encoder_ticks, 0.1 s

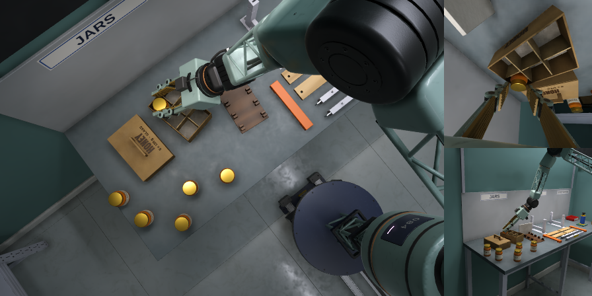R joints -12 60 104 -63 -34 22, 894 356 106, 36 58 -73, -85 53 1, 53. Torso joints 323. Camera 577 350 1104, 8 -6 -99, -61 -80 0
1911,2727,3231,1327,1664,2301,53,323

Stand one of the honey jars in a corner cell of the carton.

1911,2727,3232,1332,1662,2295,59,323
